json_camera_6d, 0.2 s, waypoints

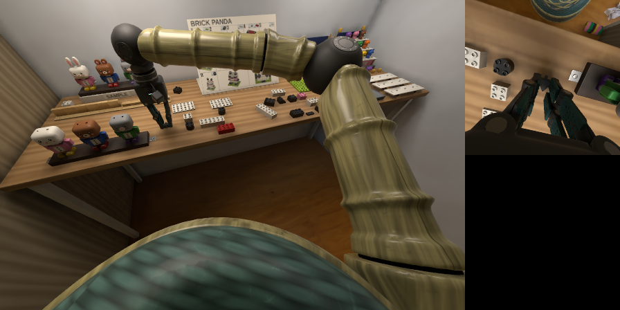R -246 -127 566, 1 64 77, -95 24 -18, 17. Base. Head 15 50. Camera 1158, 0 -64 -77
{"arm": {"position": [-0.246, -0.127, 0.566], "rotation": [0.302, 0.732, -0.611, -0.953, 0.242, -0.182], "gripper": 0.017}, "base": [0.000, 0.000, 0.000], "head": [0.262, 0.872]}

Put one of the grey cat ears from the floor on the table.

{"arm": {"position": [-0.246, -0.124, 0.570], "rotation": [0.302, 0.733, -0.610, -0.953, 0.240, -0.183], "gripper": 0.008}, "base": [0.000, 0.000, 0.000], "head": [0.264, 0.872]}
